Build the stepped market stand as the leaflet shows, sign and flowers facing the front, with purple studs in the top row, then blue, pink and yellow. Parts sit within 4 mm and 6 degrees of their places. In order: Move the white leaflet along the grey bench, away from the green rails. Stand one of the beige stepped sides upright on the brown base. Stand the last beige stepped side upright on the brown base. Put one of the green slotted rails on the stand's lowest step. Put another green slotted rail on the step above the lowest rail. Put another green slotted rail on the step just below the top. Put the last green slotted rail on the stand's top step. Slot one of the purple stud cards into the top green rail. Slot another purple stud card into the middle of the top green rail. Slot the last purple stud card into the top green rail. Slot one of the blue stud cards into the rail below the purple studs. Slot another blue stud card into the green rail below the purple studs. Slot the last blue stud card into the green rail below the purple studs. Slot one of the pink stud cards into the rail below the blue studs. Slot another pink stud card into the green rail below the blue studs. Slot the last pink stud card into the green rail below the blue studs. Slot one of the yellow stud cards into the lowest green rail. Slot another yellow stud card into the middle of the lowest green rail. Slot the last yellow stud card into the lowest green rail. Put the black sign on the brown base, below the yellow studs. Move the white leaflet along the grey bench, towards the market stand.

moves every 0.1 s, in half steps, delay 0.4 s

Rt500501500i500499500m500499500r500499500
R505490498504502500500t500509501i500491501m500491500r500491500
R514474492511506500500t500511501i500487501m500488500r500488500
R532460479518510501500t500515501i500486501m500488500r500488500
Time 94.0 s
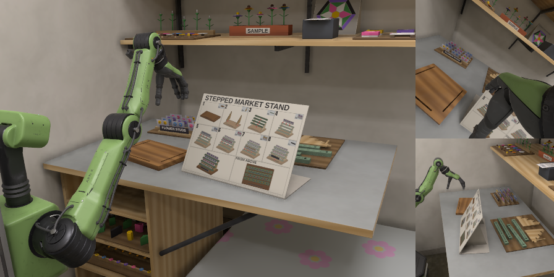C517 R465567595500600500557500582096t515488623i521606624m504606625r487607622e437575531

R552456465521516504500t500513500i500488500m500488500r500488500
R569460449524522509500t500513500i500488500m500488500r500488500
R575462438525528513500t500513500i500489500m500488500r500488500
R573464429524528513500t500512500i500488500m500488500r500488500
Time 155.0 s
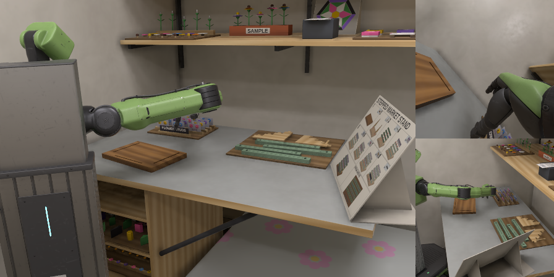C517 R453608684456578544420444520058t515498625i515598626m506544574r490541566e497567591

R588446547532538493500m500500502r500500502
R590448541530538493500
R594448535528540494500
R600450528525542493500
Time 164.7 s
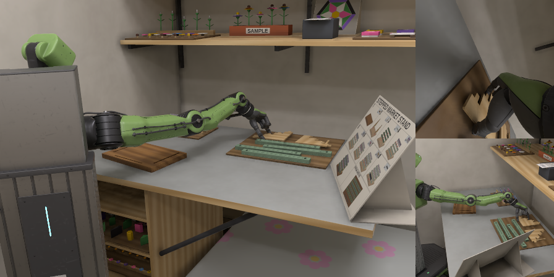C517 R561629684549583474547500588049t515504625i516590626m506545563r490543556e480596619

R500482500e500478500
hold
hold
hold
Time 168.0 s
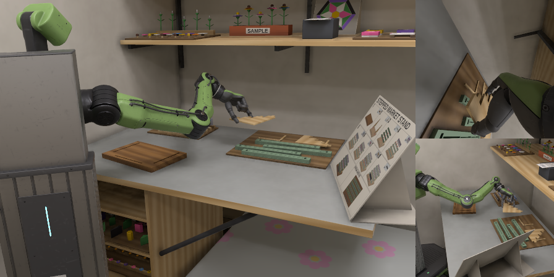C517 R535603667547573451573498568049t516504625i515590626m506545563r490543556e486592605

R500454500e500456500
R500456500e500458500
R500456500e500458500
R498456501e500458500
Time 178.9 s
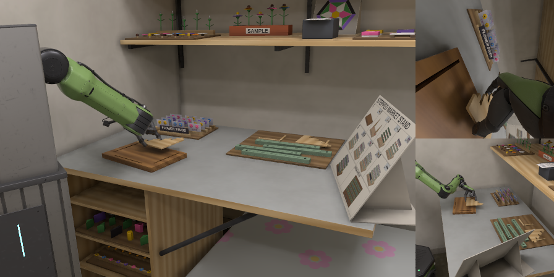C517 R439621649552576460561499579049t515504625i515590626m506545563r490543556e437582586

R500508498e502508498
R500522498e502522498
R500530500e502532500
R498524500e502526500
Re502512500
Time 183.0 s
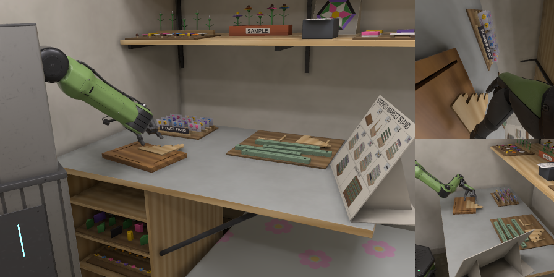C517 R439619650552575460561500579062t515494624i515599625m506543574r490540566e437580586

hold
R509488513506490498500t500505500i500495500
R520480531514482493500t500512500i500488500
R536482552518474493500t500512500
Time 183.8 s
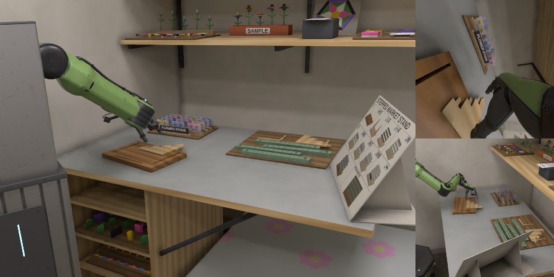C517 R441616653556576467556495583054t515499625i515593626m506543574r490540566e440576586

R547490577516452497500t500502500i500497500m500500501r500500501
R541490565512452499500t500502500m500500501r500500501
R534490556508452501500
R527492544502452502500
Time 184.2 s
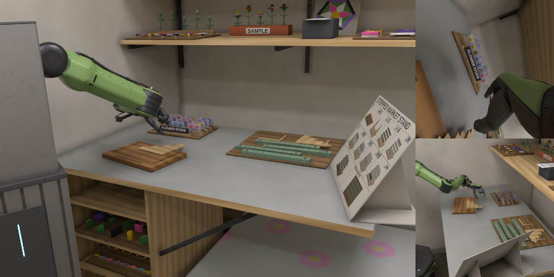C517 R453613671565576495530479593035t515512625i515581626m506543574r490540566e448566586

R522494535498452504500
R516496523492454507500
R511502511489456509500
R506506496483456511500
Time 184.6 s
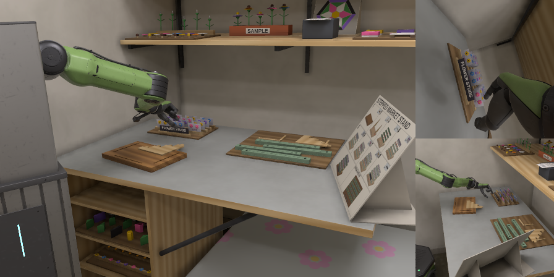C517 R462611687562574525496471596030t515515624i515578626m506543574r490540566e454554586

R503510482479458513500
R502512468475460514500
R501514454471460516500
R502512438467464518500
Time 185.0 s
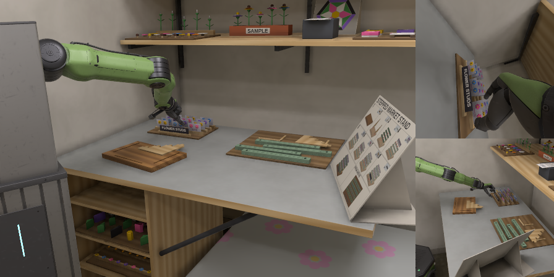C517 R465611693548578540465475590031t515515624i515578626m506543574r490540566e456542589

R505512423463468521500
R507512405459470521500
R509510397457474521500
R508508407465482518500
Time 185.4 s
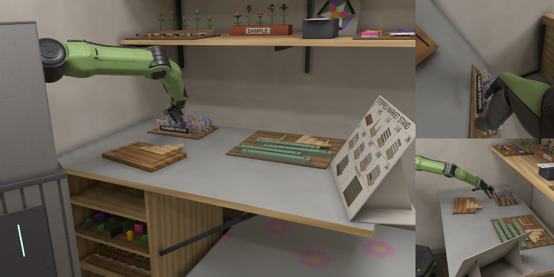C517 R465614686527589537440486579031t515515624i515578626m506543574r490540566e456535591

R505510425475488512500
R503514452484494505500
R500516474492498503500
R499510488
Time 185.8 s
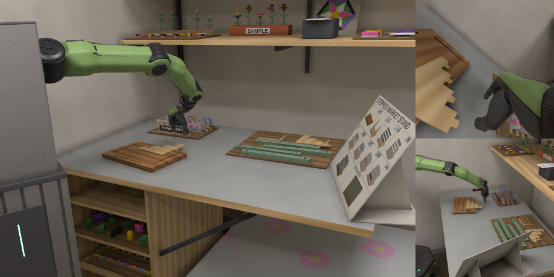C517 R466617666506599513425496566031t515515624i515578626m506543574r490540566e455533592

hold
hold
hold
hold
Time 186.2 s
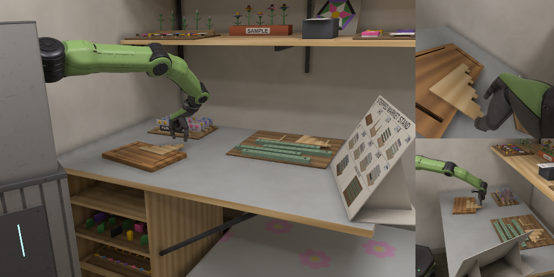C517 R467620655500600500421500562031t515515624i515578626m506543574r490540566e456533591

R498504498500502498500
R496506498
hold
hold
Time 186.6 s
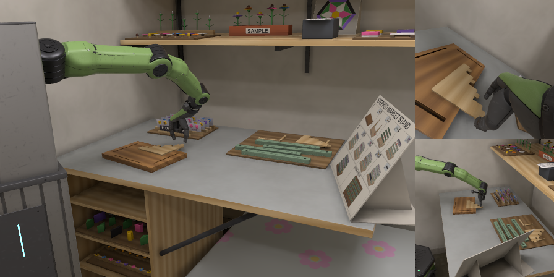C517 R467621654500600500421500561031t515515624i515578626m506543574r490540566e456534591

hold
R500506500e500508500
R500518500e500520500
R500528500e500532500
R500532502e500534500
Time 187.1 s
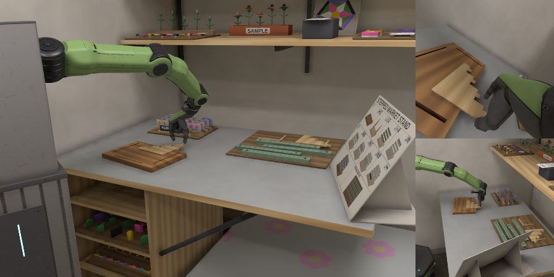C517 R466621654500600500422500562031t515515624i515578626m506543574r490540566e456533591

R500524502e500528500
R500510500
hold
hold
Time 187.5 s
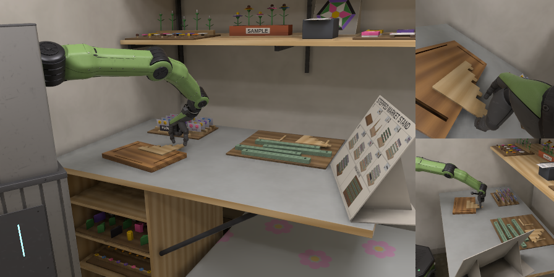C517 R466625654500600500422500562031t515515624i515578626m506543574r490540566e456537591

hold
hold
Rt500504500i500494500
hold
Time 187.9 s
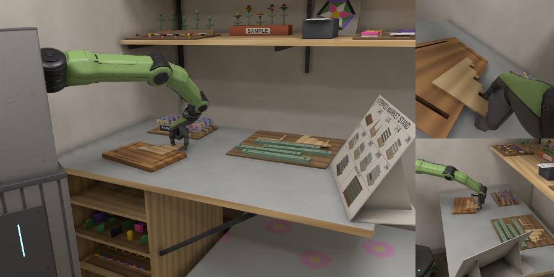C517 R466628654500600500422500562031t515515624i515578626m506543574r490540566e456540591

Rt500504500i500494500
Rt500504500i500494500
Rt500504500i500494500
Rt500504500i500494500
Rt500501500i500498500
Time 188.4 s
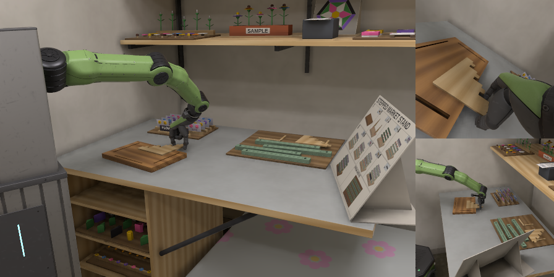C517 R466628654500600500422500562025t515518624i515573626m506543574r490540566e456540591

Rt500505499i500494498m500500499r500500499
Rt500509498i501490497m500500497r500500497
Rt500510498i501490497
Rt501511498i502490498m500500497r500500497
Rm500500497r500500497
Rm500500497
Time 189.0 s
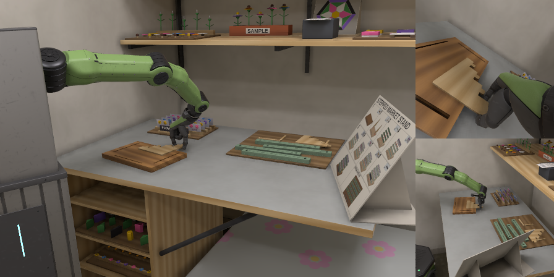C517 R466628654500600500422500562020t515521625i515568626m506543574r490540566e456540591

Ri501490498m500500497r500500497
hold
R500498500m500500497r500501497
R500490500e500492500
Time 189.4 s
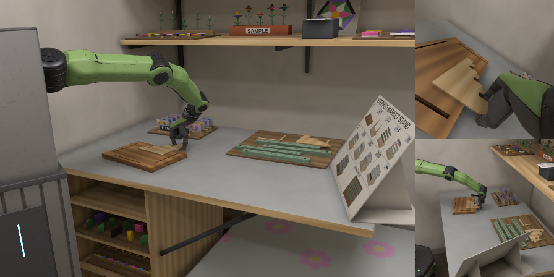C517 R466628654500600500422500562019t515521624i516568625m506544570r490540562e456540591

R498476500m500500497r500501498e500478500
R498462500e500464500
R498452498m500501498r500501498e500458500
R500444498e498454502
R500446498e498454502
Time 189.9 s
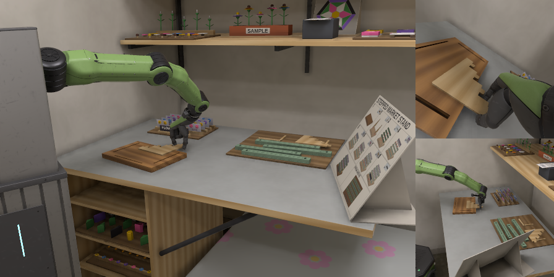C517 R466628654500600500422500562019t515521624i515568626m506544566r490541558e456540591

R498452498e500456500
R498454496e500458500
R498452496e500456500
R498452498e500456500
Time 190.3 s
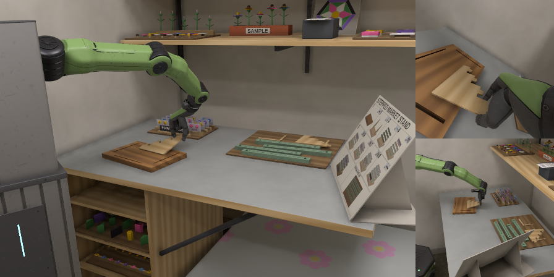C517 R466618654500600500421500562020t515521624i515568626m506544564r490542556e456531591

R498454498e500456500
R498454498e500458500
R498456496e500458498
R498462496e502460498
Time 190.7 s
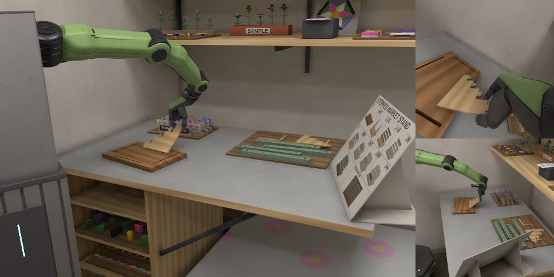C517 R467607654499600499421500562020t515521624i515568626m506545564r490542556e456520591

R498476498e502470496
hold
R500498500
hold
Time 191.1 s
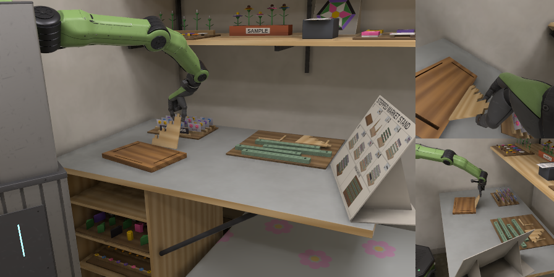C517 R466598654500600499421500562020t515521624i515568626m506545564r490542556e456511591

hold
hold
Rt501513498i502487497r500501500
Rt502522494i503479493r500501501
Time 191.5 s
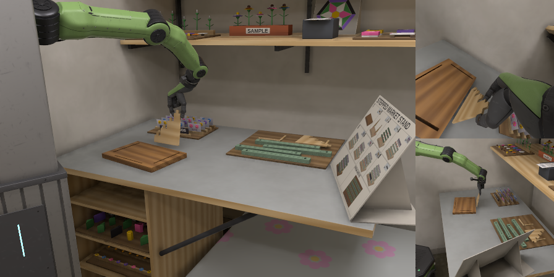C517 R466595654500600500422500562020t515522624i515568626m506545564r490542556e456507591

Rt502529491i504472489
hold
Rt502529491i505471489r500500499
Rm500501499
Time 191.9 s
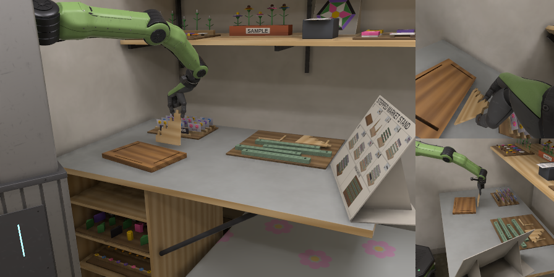C517 R466595654500600500422500562020t515522624i515568626m506545564r490542556e456507591

Rr500498503
hold
hold
Rr500498502
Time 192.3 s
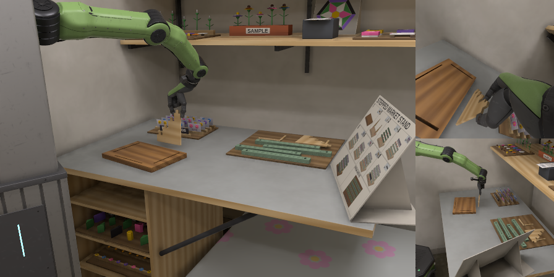C517 R466595654500600500422500562018t515523624i515567625m506544564r490543557e456507591

Rr500497502
hold
Rr500497502
Rr500498502
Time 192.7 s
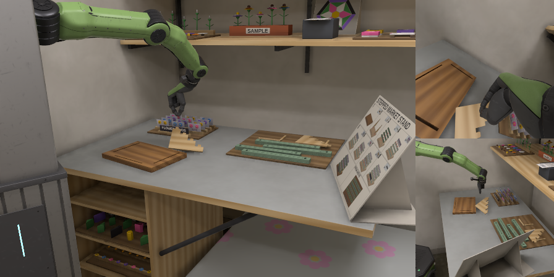C517 R466595654500600500422500562000t515539620i518549620m506545563r490541559e456507591

Rr500498502
Rr500498502
Rr500498502
Rr500498502
Rr501498502
Rt502511496r501498502
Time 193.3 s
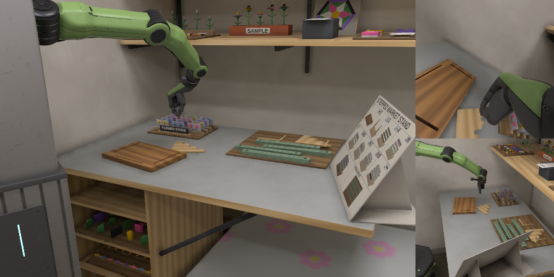C517 R466595654500600500422500562000t515540620i518549620m506545563r490536564e456507591

Rt501505498i500499500m500499501
Rt500487505i498516506m500498503r500501501
Rt499468506i497537508m500499503r499504500
Rt499453503i497551502m500499509r499505501
Rt500461499i499540497r499505501
Ri501523495m500500507r500504499
Rt501489497i501511497
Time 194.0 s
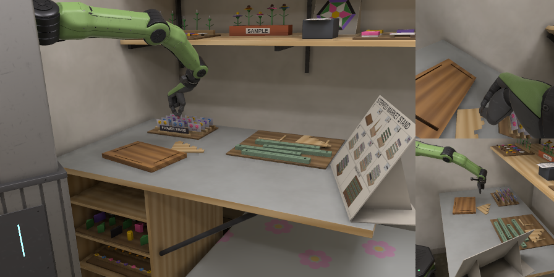C517 R466595654500600500422500562001t515535623i517557624m506544564r491533567e456507591

Rm500500502
Rt500497499
R500498500t500508501i500496501
R500484500498498504500t500516501i500488502
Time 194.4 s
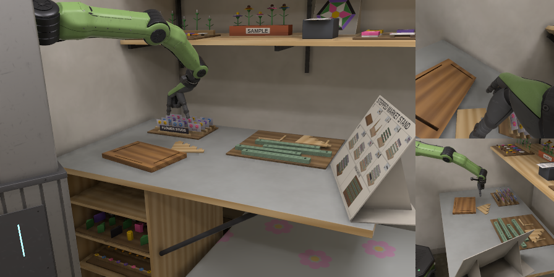C517 R466595654500600500422500562067t515491624i515602625m506543573r490539567e456507591

R498474500496496506500t500516499
R489492493496494504500t500513494i500486496
R479516485498496504500t500512486i500488490
R479520485498496504500t500511485i500487484
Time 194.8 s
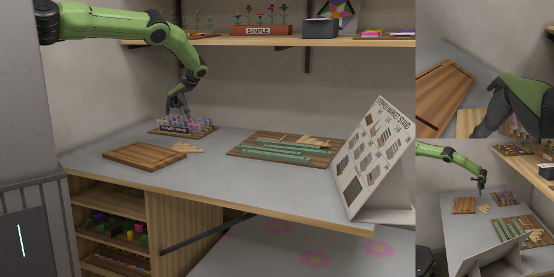C517 R466594654500600500422500562067t515492624i515604624m506543574r490540566e456507591

R485510489t500505491i501491486
Rt500503495i500497493
R498500498500500500500t500501499i500500501
Rt500507498i500495501m500500498r500500498
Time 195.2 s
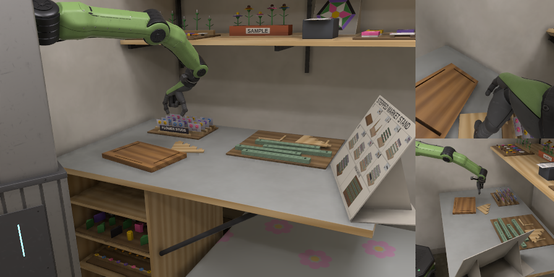C517 R463594652496600497419498559038t516511615i515584619m506543574r490540566e456506591

Rt500501500i500498499m499500500r500500499
Rt500505499i501493496m500500498r500500498
Rt500497499i500502498m500500501r500500501 B496500493
B489500481
B481501467
